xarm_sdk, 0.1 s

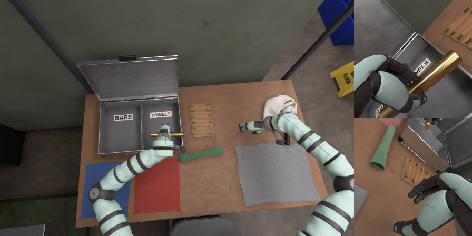R 554 -257 952, 0 0 -100, 31 95 0, 45, tips 13 11 104, 18 68 105, 3 68 105. L 563 134 977, 2 0 -100, -100 0 -2, 15, tips 13 -27 104, 19 -53 105, 3 -55 105. Base. Camera 307 111 1891, 34 -3 -94, -9 -100 0
right.set_servo_cartesian([553.6, -256.9, 951.6, -179.9, 0.1, 161.9])
right.set_gripper_position(470)
right.move_thumb(12.7, 10.7, 104.5)
right.move_index(18.0, 67.8, 105.4)
right.move_middle(3.1, 67.9, 105.5)
left.set_servo_cartesian([562.8, 133.8, 976.5, -179.0, 0.0, -90.2])
left.set_gripper_position(156)
left.move_thumb(13.5, -26.6, 104.0)
left.move_index(19.4, -53.4, 105.0)
left.move_middle(3.2, -54.6, 105.1)
base.move(0.0, 0.0, 0.0)

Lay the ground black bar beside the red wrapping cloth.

right.set_servo_cartesian([553.6, -255.3, 952.1, -179.8, 0.1, 161.9])
right.set_gripper_position(473)
right.move_thumb(12.5, 10.6, 104.9)
right.move_index(17.9, 68.0, 104.8)
right.move_middle(3.1, 68.1, 105.5)
left.set_servo_cartesian([562.9, 135.6, 977.9, -178.9, -0.1, -90.2])
left.set_gripper_position(2)
left.move_thumb(15.7, -47.5, 96.0)
left.move_index(16.9, -38.5, 99.0)
left.move_middle(3.4, -49.8, 103.4)
base.move(-0.7, -19.9, 0.0)
